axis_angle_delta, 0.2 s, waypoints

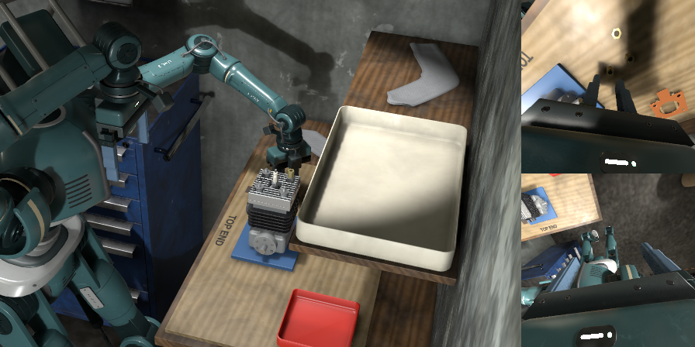R 310 -166 527, 0 0 -100, 0 -100 0, 110. L 465 424 72, 1 0 -100, 74 67 1, 28. Base. Camera 799 -1071 1240, -21 77 -60, 96 29 3

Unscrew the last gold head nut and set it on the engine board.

right position: 0.1 0.0 0.0
left position: 0.6 -1.8 4.1; rotation: 0.02 0.00 -1.00 26.0
base: 0.0 0.0 0.0
